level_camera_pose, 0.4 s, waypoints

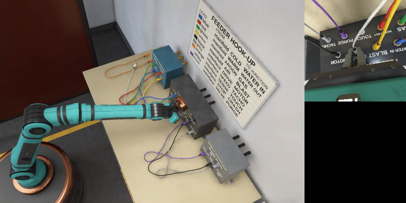R 199 1227 685, 68 66 32, -42 0 91, 12. Camera 1352, 2 85 53, 100 -3 0
R550807421568566532458500591012

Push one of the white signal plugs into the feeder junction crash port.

R553807423568566532457500591000
